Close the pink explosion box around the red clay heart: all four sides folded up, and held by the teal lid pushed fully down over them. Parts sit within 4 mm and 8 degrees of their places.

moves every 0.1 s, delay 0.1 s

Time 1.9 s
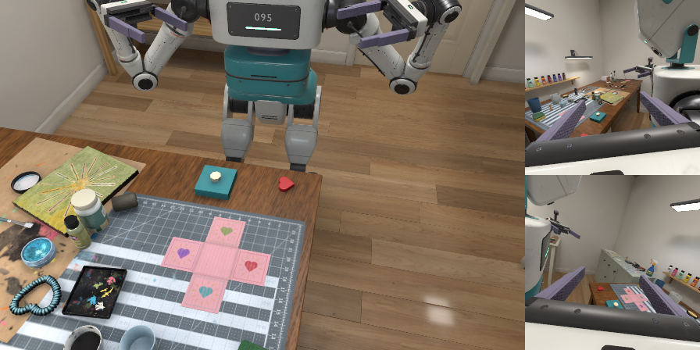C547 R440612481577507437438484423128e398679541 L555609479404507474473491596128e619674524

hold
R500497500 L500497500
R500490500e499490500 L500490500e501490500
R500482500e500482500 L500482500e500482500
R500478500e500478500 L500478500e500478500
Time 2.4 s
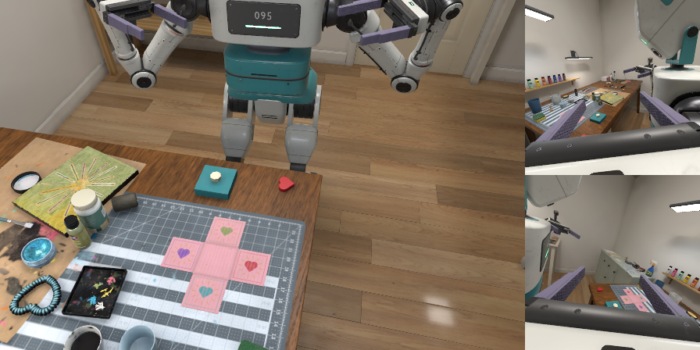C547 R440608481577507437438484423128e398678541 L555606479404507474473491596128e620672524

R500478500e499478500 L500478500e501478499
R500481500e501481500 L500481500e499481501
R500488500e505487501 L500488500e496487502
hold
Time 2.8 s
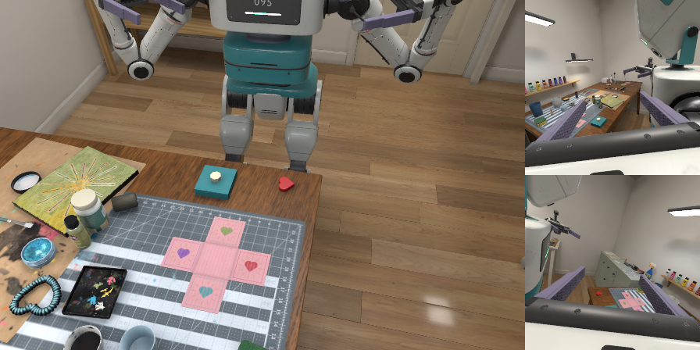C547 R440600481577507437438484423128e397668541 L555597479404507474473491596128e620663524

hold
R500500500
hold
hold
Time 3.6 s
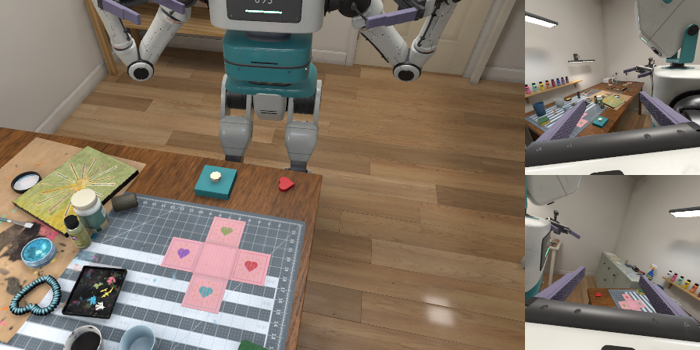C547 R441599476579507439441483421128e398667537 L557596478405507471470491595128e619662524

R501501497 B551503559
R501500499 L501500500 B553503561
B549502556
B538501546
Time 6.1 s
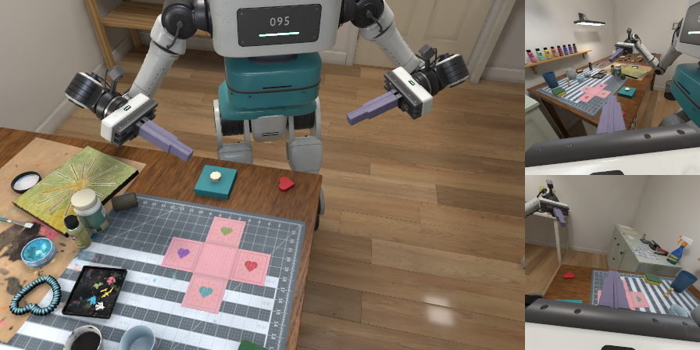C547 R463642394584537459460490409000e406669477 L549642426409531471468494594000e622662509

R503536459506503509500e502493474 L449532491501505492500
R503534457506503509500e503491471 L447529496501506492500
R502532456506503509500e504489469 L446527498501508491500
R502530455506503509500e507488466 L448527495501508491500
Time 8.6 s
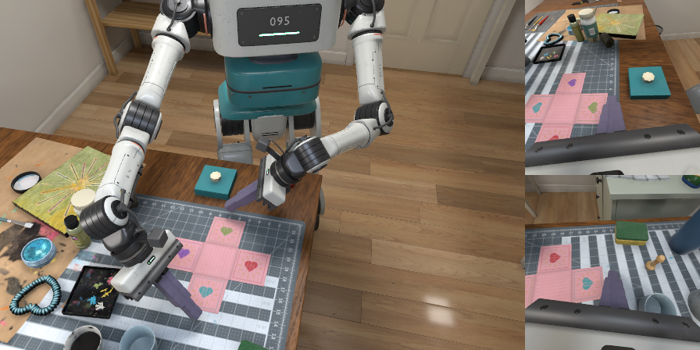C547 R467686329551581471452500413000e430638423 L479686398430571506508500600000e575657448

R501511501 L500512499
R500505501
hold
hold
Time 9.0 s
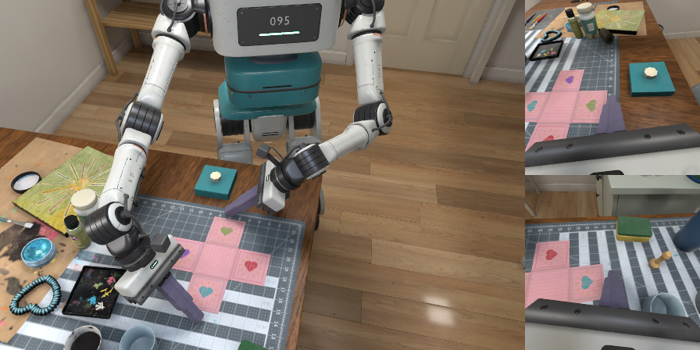C547 R468689329551581471452499413000e431640424 L479689397429570506508500600000e574658449

R500502502 L500502498
R501501504 L500501496
R501501505 L499500495
R501501505 L499500494500499500500
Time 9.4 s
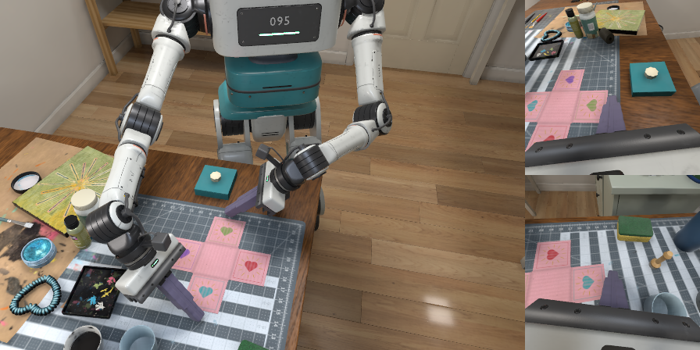C547 R468689330551581471451499413000e430641424 L479689397430571506509500600000e574658449

L499500496
R500500502
R500498502 L499497498
R500495502 L499494498
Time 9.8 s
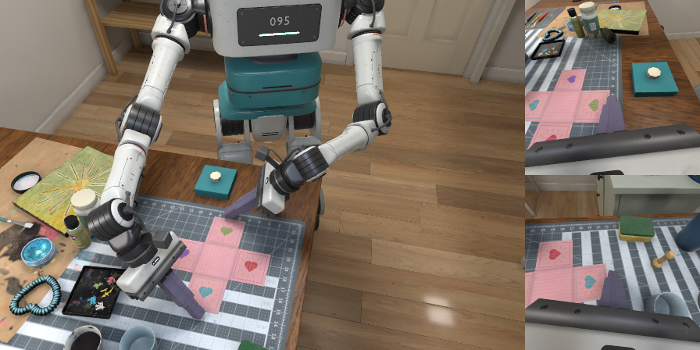C547 R468689331551581471451499413000e429642425 L479689396429571506508499600000e573657448

R501489503 L500488497
R501485504 L500484496
R502482507 L499481493
R502483507 L498482492
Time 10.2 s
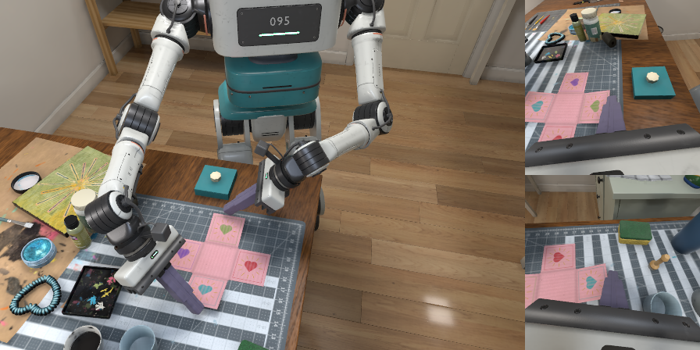C547 R468684332551581471451499413000e428642426 L479684395430571506508499600000e573656447

R501495501 L500493498
R499510493 L502508507
R498518490 L502518509
R498518492 L502520507e501512510
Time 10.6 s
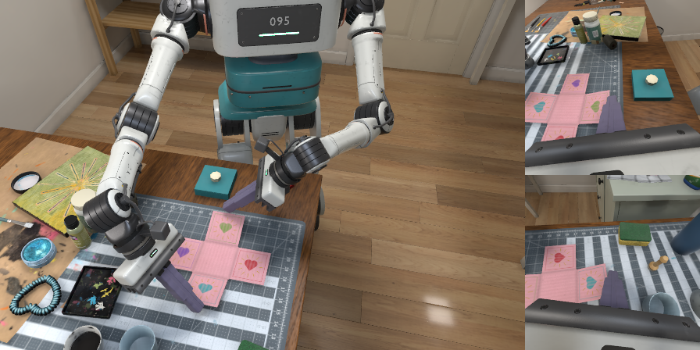C547 R468684331551581472452500412000e428641425 L479683396429571506508500600000e574655446

R499512496 L501513504
hold
hold
hold
hold
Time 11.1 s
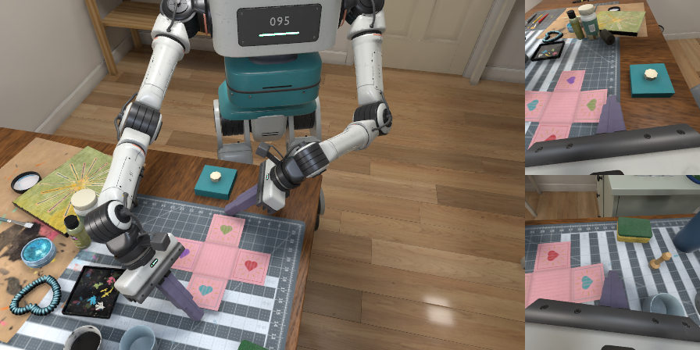C547 R468688330551581472452500412000e430640424 L479688397429571506508500600000e574658449

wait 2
R500501502 L500501499
R501503504 L499502498
R501502505 L498501497
R501501506 L499501496
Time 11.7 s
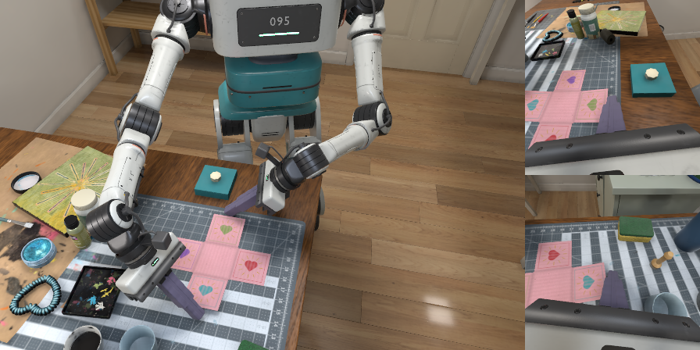C547 R468689331551581471452500413000e429641425 L479688397429571506508500600000e574658449

R501498504e500505503 L500499496
R501497503e502503501 L500496496
R502493504 L500490495
R502488506 L499486493
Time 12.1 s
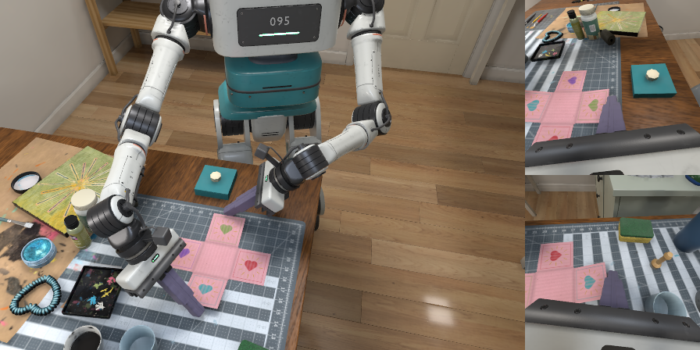C547 R468687332551581471451499413000e429643426 L479687396430571507509499600000e573657448

R502483509 L498480489
R503481512502499499500 L498479487
R504482516508499498500 L498486490
R504484519514500497500
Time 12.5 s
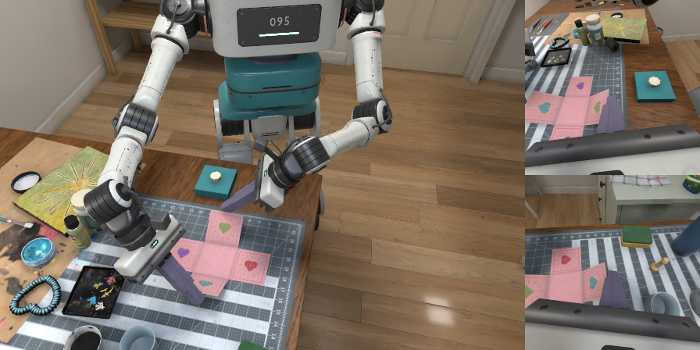C547 R469679335552581472452501413000e426643427 L478679392429571506508500600000e572653444

R505488520516500497500
R504493520516500497500
R504497519514500497500
R504501517512499497500
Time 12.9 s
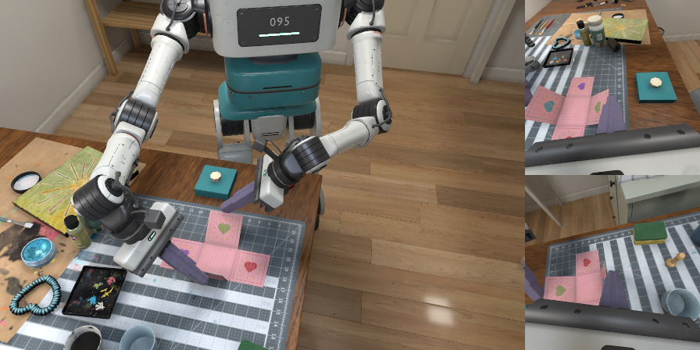C547 R470675344555583491452523415000e428637423 L478679392429571506508500600000e571652444

R504506514510499497500
R503510510508500498500
R501513507505500499500
R501514505503500500500
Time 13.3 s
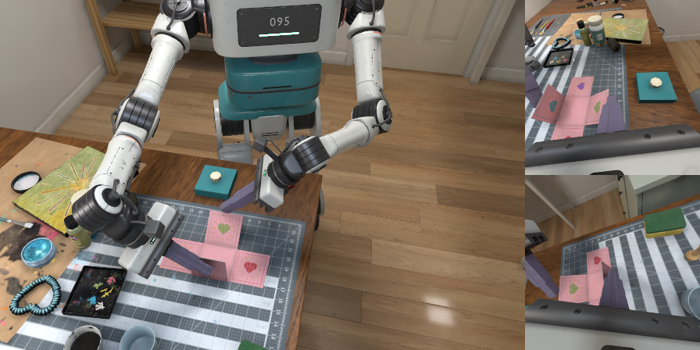C547 R472678349559581503454536419000e430635422 L478679392429571506508500600000e571652444

R501511506
R502505506 L500499499499500500500
R500501504 L499492493494500501500
L498486487488500503500
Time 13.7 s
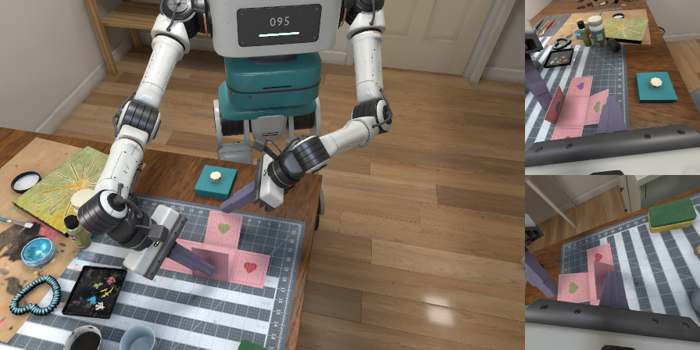C547 R473681352558581504454538420000e430638423 L478678391429571505508501600000e571652444

R500499499 L497485481484500504500
R500499497 L495487478483500504500
R500499497 L494490477487500503500
R499499497 L495495477493499501500
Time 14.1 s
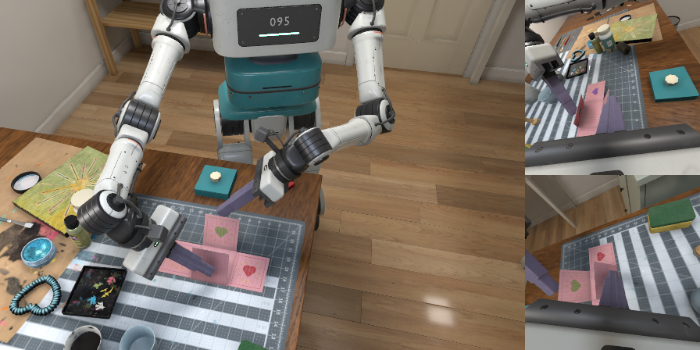C547 R472681351558581504453538420000e430637423 L476672383426566489507524597000e573652444

L495499477497499500500
L495503478
L495507480
L496508483
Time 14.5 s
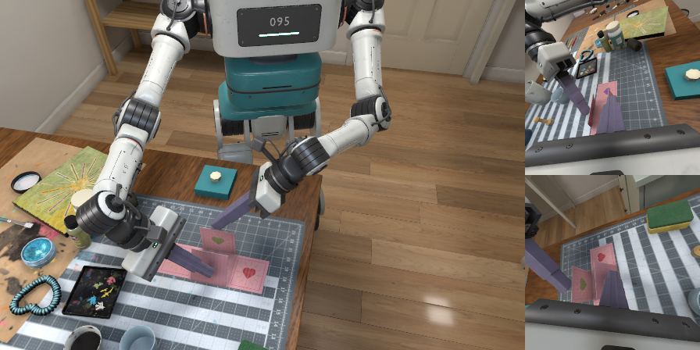C547 R472681351558581504454538420000e430636422 L474672373425565486507528596000e569648441

L498507489
L499504493
L499502497
R500500499 L500500501
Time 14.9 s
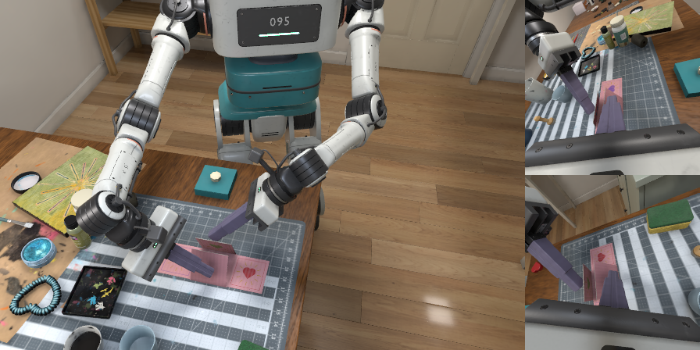C547 R472681351558581504453538420000e430636422 L473675369425565486507528596000e565645439

R499500494 L503494510e505508505
R497499487499500500500 L505490519
R496498480491500502500 L506492528
R495498475483500504500 L507499534502500500500
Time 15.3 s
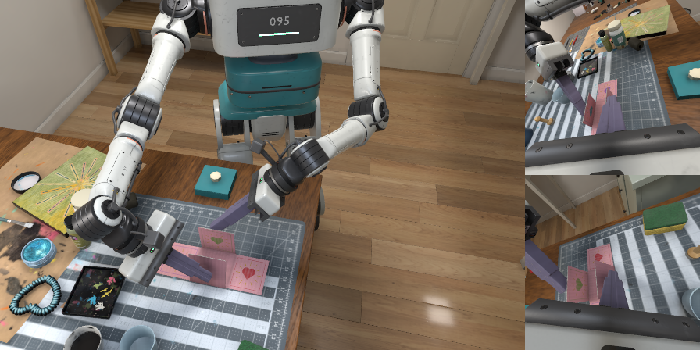C547 R471681347558581503454536419000e432632420 L474672375426565485506529596000e568648441

R493499472480500504500e493516508 L507507537511501498500
R494499471481500504500 L507510534519501496500
R496495480488500503500 L505503520515500497500
R498488492495501501500 L503493505506498499500
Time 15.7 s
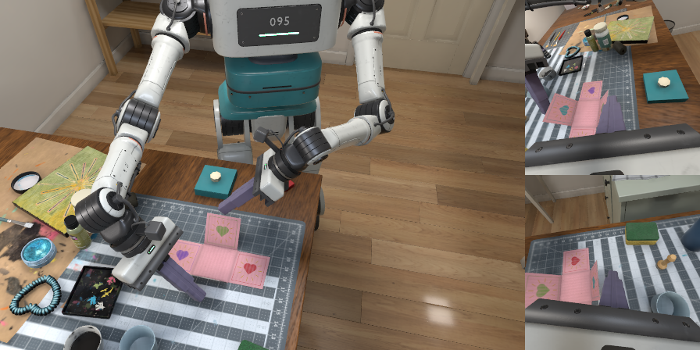C547 R469680335553582481452510413000e430636422 L477675389428569497507512599000e573653444

R497480499499504500500 L505486494502492500500
R495476502500507500500 L509485485501485500500
R490479508499513500500 L513488479501479500500
R485486515499519500500 L516492476502475500500
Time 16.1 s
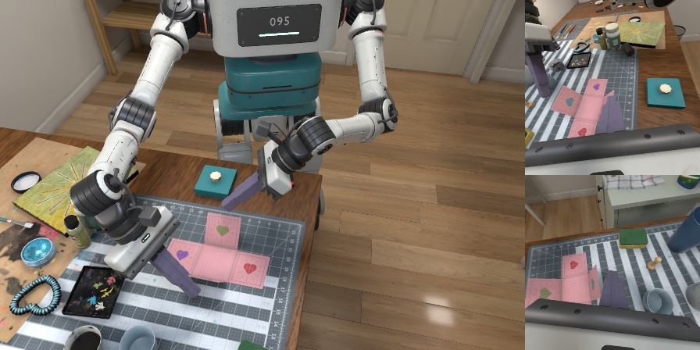C547 R467671335551582475445508417000e427636423 L480669385429570488491508599000e575652444

R481493520499524500500e477531528 L518496474502473501500e504507506
R480496522499526501500 L519498473502473501500e501508506
R480498523499527501500 L520499474501473501500e499506505
R479499523498527501500 L520500474501472500500e496505503
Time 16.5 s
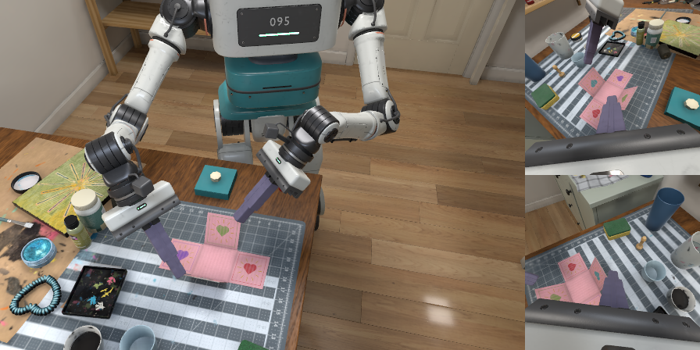C547 R459668344537582456419505442000e417649435 L488667374439570463453505588000e577654446

R479500524499527501500 L520501475501472500500
R478501524499527501500 L520502475502473501500
R477505524499527501500e486507520 L521507475502473501500e496497498
R478512525500526501500e480500520 L521513476501472501500e501493495
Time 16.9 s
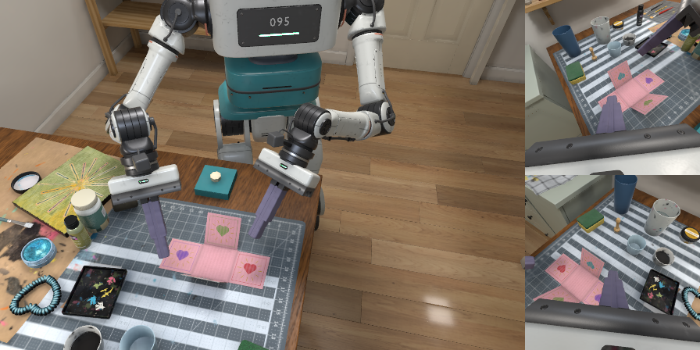C547 R450668353517581444403503474000e411657446 L496668364455570445425503566000e575656447

R479520525500525502500e478496518 L520519477500473501500e502492494
R481524523500524502500e481495515 L519523480500476501500e500492494
R485520517501518501500e486494510 L514519485501482501500e499493495
R490513511501511500500e489493505 L509512491501489501500e498495496
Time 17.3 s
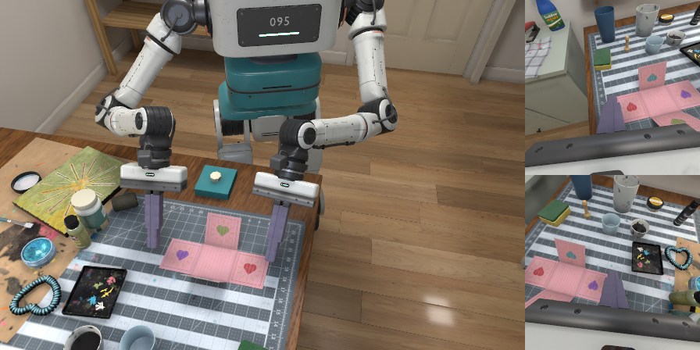C547 R440677365491581442401500515000e403656454 L506676353480571432404501528000e575652444

R496507506500505500500e494495502 L504505496500494501500e499498498
R499502502500502500500
L500500500
hold
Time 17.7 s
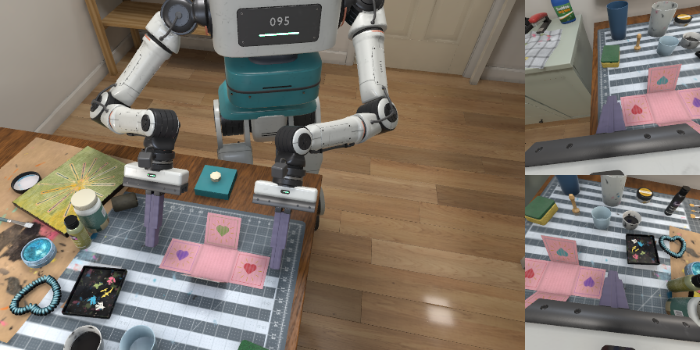C547 R438679367487581443403500522000e400654456 L507678352485571431402500521000e574651443

hold
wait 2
R501508502e495497503 L500509503500501499500e505500500
R502516505e490494506 L500517505500502499500e510498500
R501521505e493498508 L499521503e510497499
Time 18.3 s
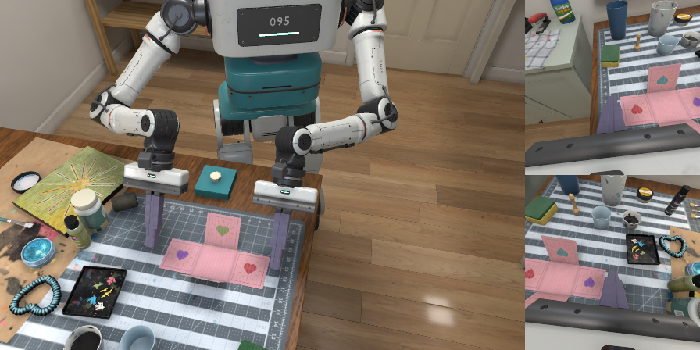C547 R439679367487581443403500522000e399654456 L507679352485571431402500521000e575651443

R501520502 L499520501e507496498
R501516500 L499516500e505497498
R501510499 L499510500e503497498
R501505500 L500505501
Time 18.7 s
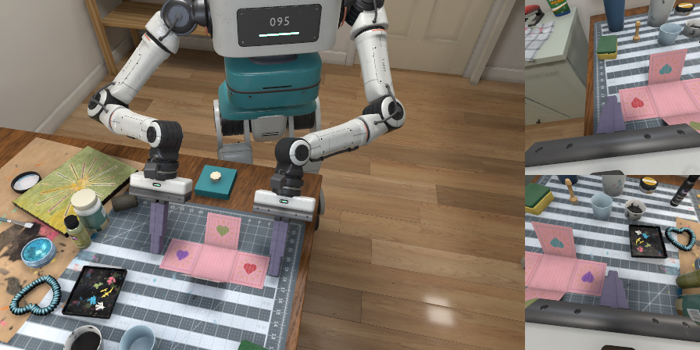C547 R439688368487581443403500522000e398654458 L507688353484571431403501523000e578650443

hold
hold
R502502500 L498502501
R504501500 L496501501e500494497
R505501499 L494501501e500492495
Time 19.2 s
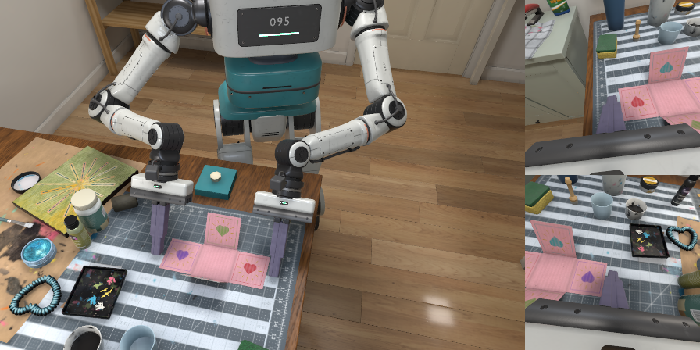C547 R439689368486581442403500523000e398655458 L507689353484570431403501522000e579649442

R505501499 L494501501e500493496
R504501499 Le500494496
R503500499 L497500501
R502498499 L498498500e502493496
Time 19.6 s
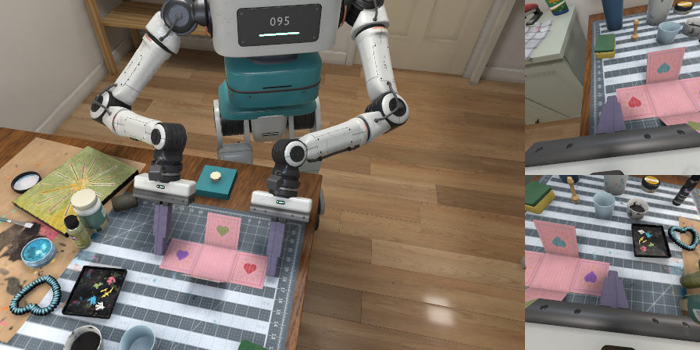C547 R441689368486581443403499523000e399655458 L505689353484571431403501523000e579646440

R502494499 L498495500e503490495
R503488499 L497488500
R504484499 L496484501
R507481498 L493480502
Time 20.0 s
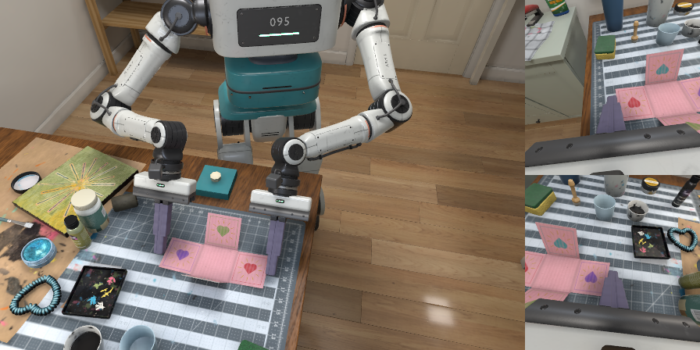C547 R441687368486581443403499523000e399655456 L505687353485571431402501522000e579643438

R507481498e500491489 L492481502
R501494500e491487496 L498494500
R492509502 L506508498
R490518502500500499500 L510518498
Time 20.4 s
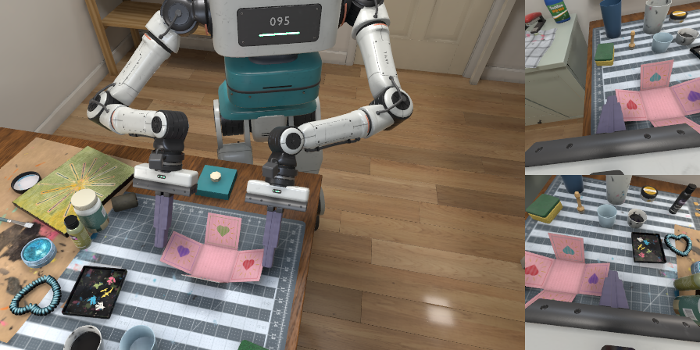C547 R443681367486581443403499522000e399651453 L503681354485571431403501523000e579640437

R493519501 L508519498
R496513501 L504513499
hold
L500500500
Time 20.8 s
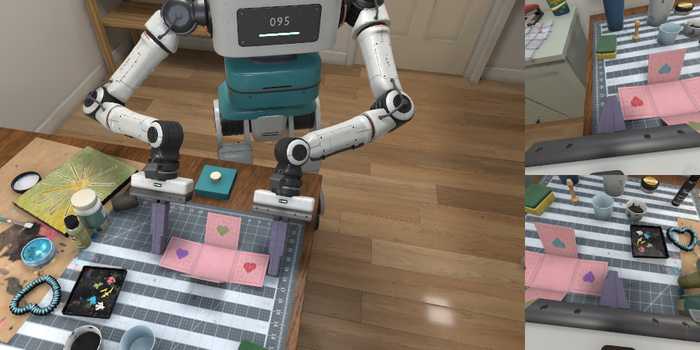C547 R440688368487581443403500522000e396651457 L506688353484571431403500523000e581643439

hold
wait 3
R501501499 L498501500
R503502498 L496502501
R505502498 L495503501e497498498
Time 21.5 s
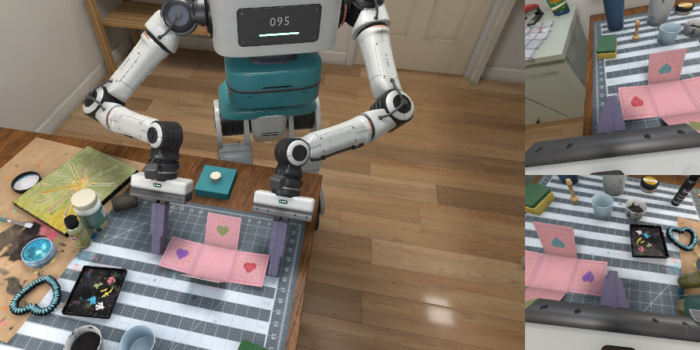C547 R440688368487581443403500522000e396651457 L506688353484571431403500523000e581643439

R506501499 L494501501e498494497
R505499500 L496498501e499492496
R503496500 L496495501e501492496
R504490500 L495491502e500493496
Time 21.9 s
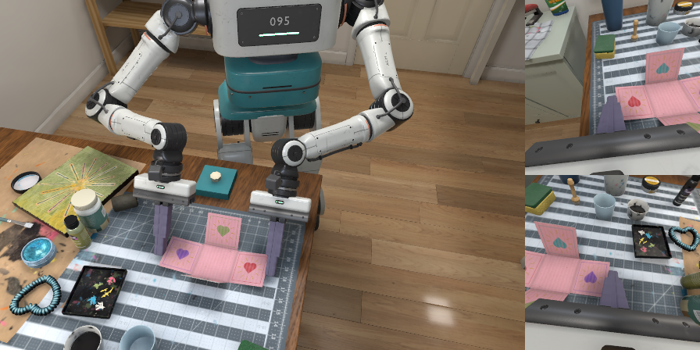C547 R441689367486581443403500523000e398652456 L505688353485571431403501522000e580641438

R506485499 L493485502
R510481498 L490480503
R513480497500499498500 L487479503
R517480496498499492500 L490486502
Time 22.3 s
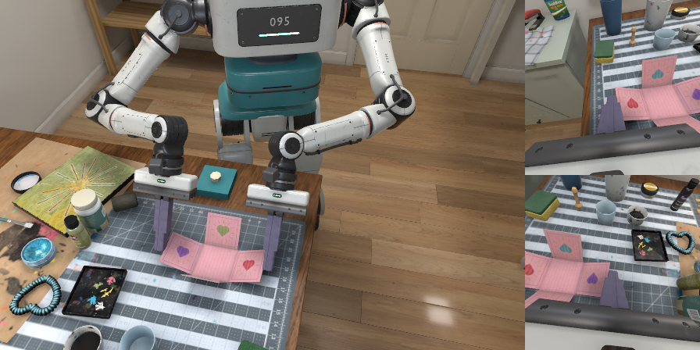C547 R443683367486581443403500523000e399651453 L503683354485571431402501522000e579638436

R519483496497500485500
R521488496496500482500
R520492495496500482500
R518497496496500483500
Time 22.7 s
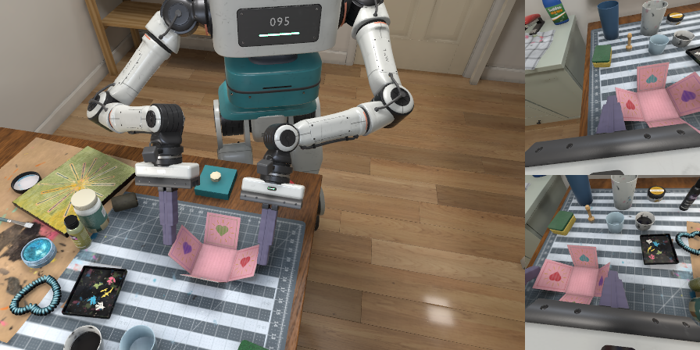C547 R451675365501580440404518522000e400652453 L500679354485571431403501523000e578637435

R515501497496500485500
R512506497497500488500
R510510498498499491500
R507514498498500493500
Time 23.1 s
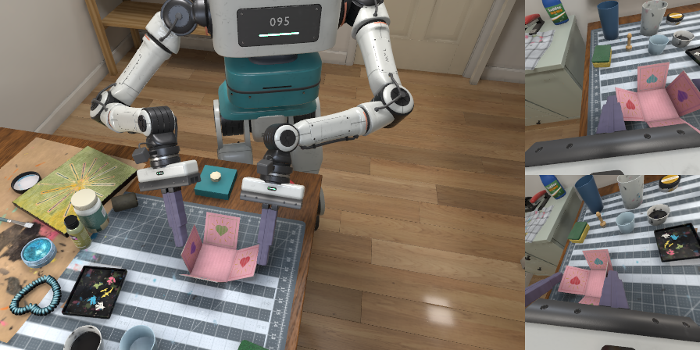C547 R457675364517575436410538521000e399655458 L500679354484571431403501523000e578637435

R505515499498500494500
R506511499499500495500
R506504499499500496500 L499499500500500501500
R504501499 L494493501502500507500
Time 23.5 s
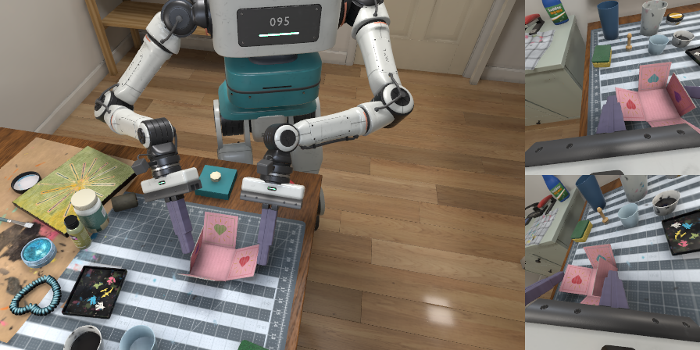C547 R460681363525571434415549520000e399658463 L500679354484571431403501523000e578637435

L487487503503500514500
R499499500 L482485504504500519500
R497499500 L479487505505500521500
R497499501 L478492505505500521500
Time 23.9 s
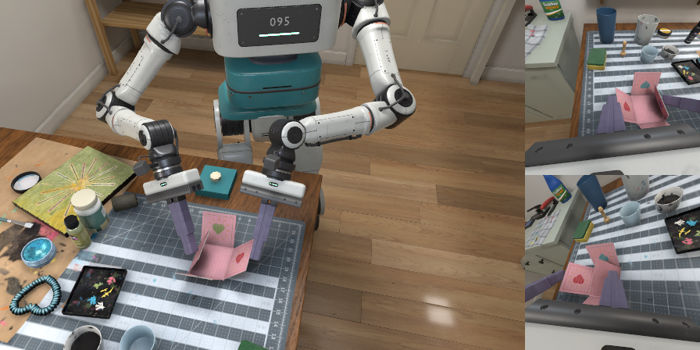C547 R461681363526570433416550519000e399659463 L496675355474570433404486522000e580638436

R498499501 L477497506504500520500
L478501505503500516500
R499500500 L479504505502500511500
L480507505
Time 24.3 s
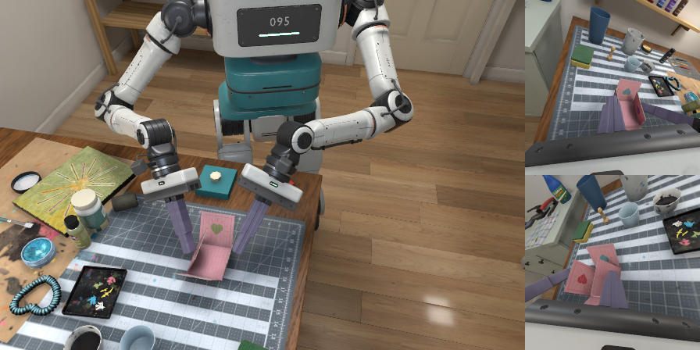C547 R460681363526570433416550519000e399658464 L486673358453563438413454520000e580644439

L483508504
L489507502500500500500
L494504501
L497502501
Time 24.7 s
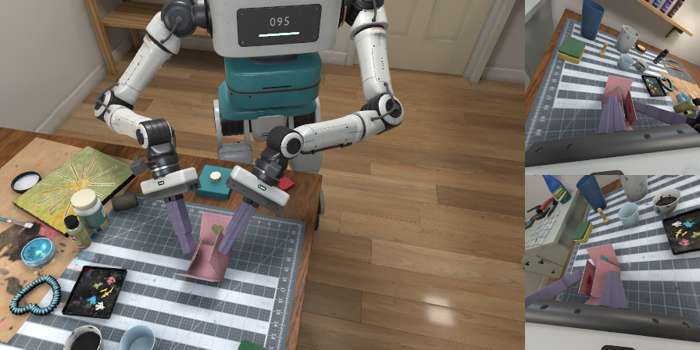C547 R460681363526570433416550519000e399658464 L479675359450561439415450520000e575647440

R499500500 L500500500
R494500501501500502500 L510495498
R488499503501500506500 L520489495500500498500
R485497504503500514500 L528491493498500490500
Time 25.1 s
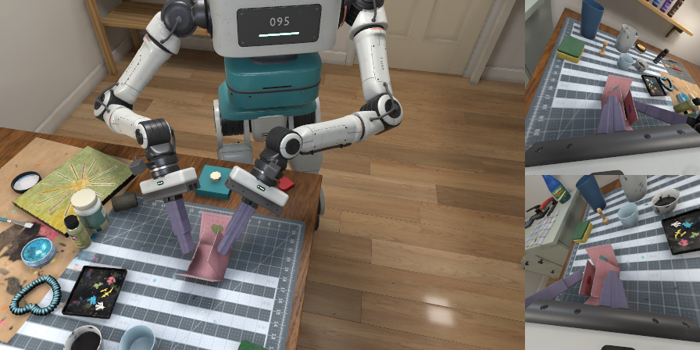C547 R459681363526570434415549520000e398658464 L480675359450561439415450519000e576647440

R482497504505500521500 L533496492496501481500
R475498505506500524500 L535505492494500475500
R471499506505500522500 L532509493494500473500
R479494505503500514500 L519505496496500482500
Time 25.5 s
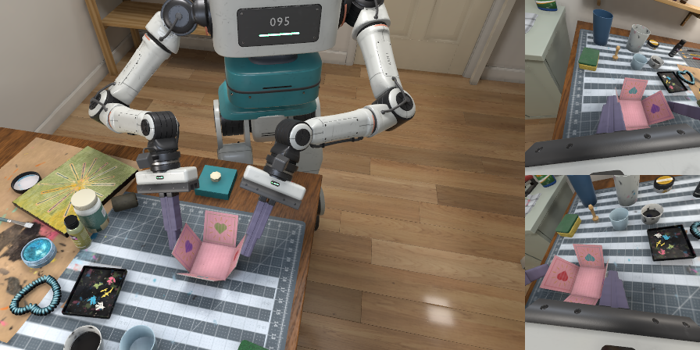C547 R451680365505579439405523522000e398654457 L493674356466568435406473522000e580640437

R490488503 L507498499
R496480503500496501500 L502494503500499499500e502494498
R498476504500492500540 L502493507501498500540
R502482506499485500540 L503494513501498500540
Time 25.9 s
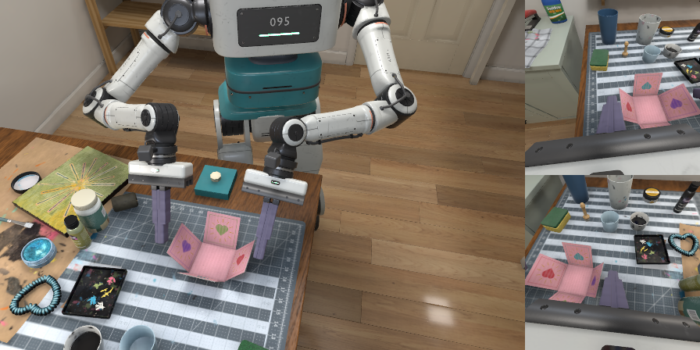C547 R445675367496580440403511520000e396649455 L499674355477570433403490522000e580637436

R506490508498478500540 L504495518501497499540
R507496511498474500540 L506497525501495499540
R508498512497472500531 L507500530502494499539
R509499512497472501500 L509503532503492499500e503501501
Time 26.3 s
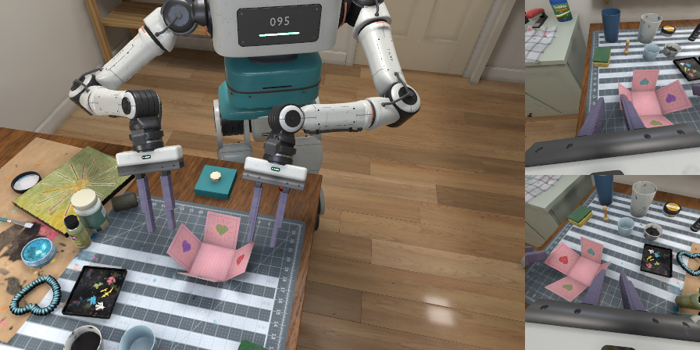C547 R446669371514579440401510490041e388642461 L500671363481571432402490517046e582637436

R509499513497472501500 L508504533503491499500e502493497
R509499513498471500500 L509504534503489498500e500486494
R509499514498471500500 L510505535504488498500e496482492
R508500515497471500500 L509505535505487498500e493482492
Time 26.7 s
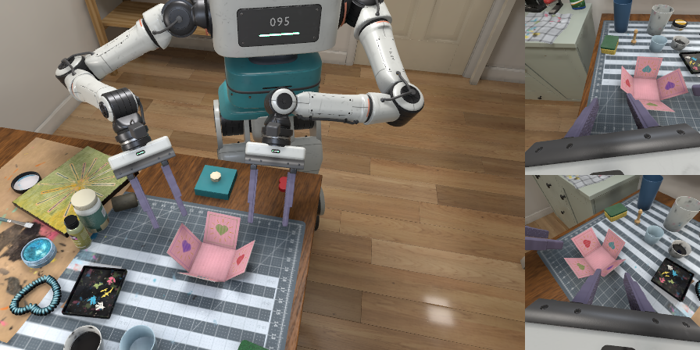C547 R450669376537577448414508450054e380634469 L504673378491574433400491504066e583635435

R508500516497471500500 L509505534505486499500e489482492
R509499518498472500500 L509504534505485499500e487481492
R510500520498472500500 L509504533505485499500e485480492
R510500522497471499500 L508504533506485499500e484481493
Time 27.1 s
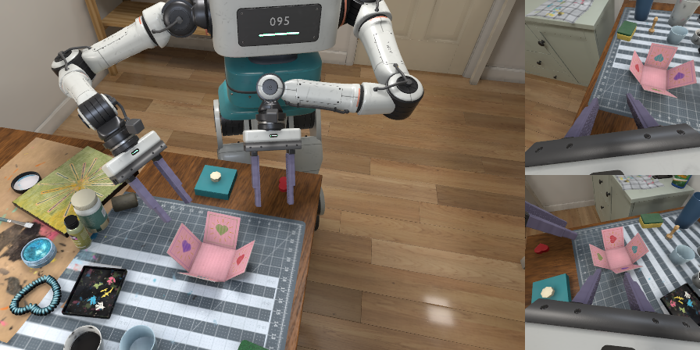C547 R454669383556575465443505418054e379632470 L508675393506578437402493483066e580627432

R509500524498471498500 L509504532506485499500e484484495
R510500527498471498500 L509503530506485499500e486487496
R511500530498471498500 L508503529506484500500e485493498
R512500535498472499500 L507504528505485500500e488493498
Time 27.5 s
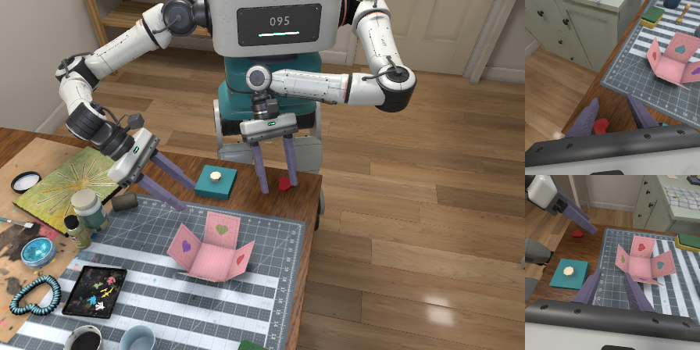C547 R458669394568573490482503402054e381635467 L512676407519582446408496461066e573620430

R514501540499474499500 L506504526505486500500e490492498
R515505546499479499500 L505503522504488500500e490493499
R516508546500484498500 L504502517503490501500e494492499
R513508537500490499500 L502501512502493501500e495491499
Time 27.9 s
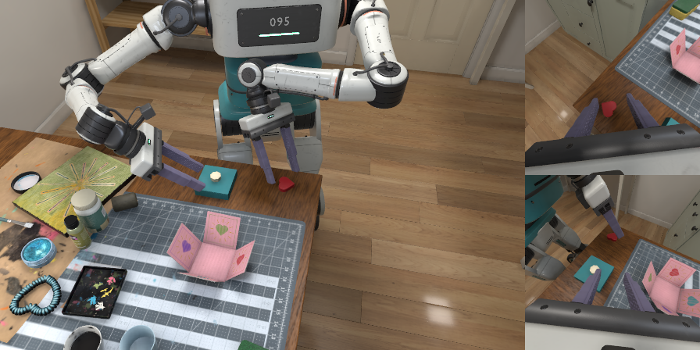C547 R464669411568572514520500402054e383638466 L515678418529585457418499443066e568617429

R509506524500495500500 L502501507502496500500e497492499
R504503512500498500500 L501500503e500494499
L500500501
hold
